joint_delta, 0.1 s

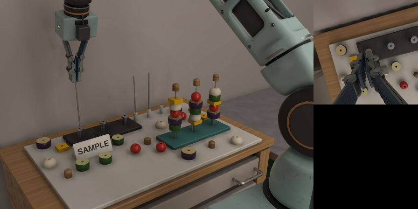R joints -14 40 1 65 -4 60 13, 686 160 223, 25 1 -97, 6 -100 0, 3. Torso joints 435. Base. Camera -242 476 517, 78 -50 -37, -54 -84 0

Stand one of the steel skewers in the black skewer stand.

R499504500502500494501498 B500500500
